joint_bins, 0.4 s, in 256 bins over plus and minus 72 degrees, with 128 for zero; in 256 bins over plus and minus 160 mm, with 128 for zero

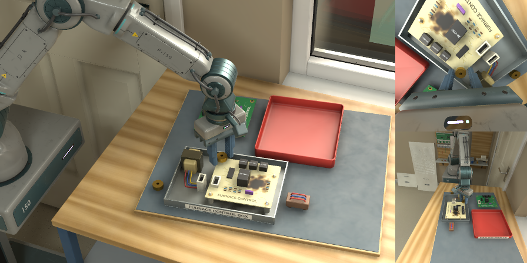R joints -24 35 -11 91 8 55 45, 592 151 56, 0 0 -100, -57 -82 0, 34. Torso joints 513. Base. Camera 1000 -872 1122, -31 68 -67, 93 37 -5

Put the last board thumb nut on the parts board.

116 130 110 128 142 130 198 80 128 128 128 128
